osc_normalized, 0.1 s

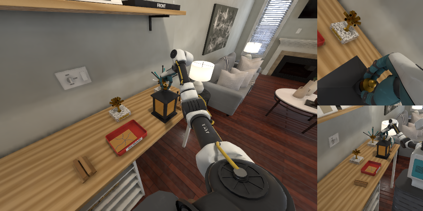R 566 -501 259, 0 0 -100, 88 48 0, 22, tips 14 28 124, 24 64 125, 6 65 125, -9 40 61, -21 40 55. Base. Head -37 38. Camera 65 -58 625, 62 -47 -62, -61 -80 0

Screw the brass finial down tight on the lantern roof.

[0.000, 0.000, 0.000, -0.001, 0.001, -0.279, 0.86, 0.000, 0.000, 0.000, 0.000, 0.000, 0.000, 0.000, 0.000, 0.000, 0.000, 0.000, 0.000, 0.000, 0.000, 0.000, 0.000, 0.000, 0.000, 0.000, 0.000]
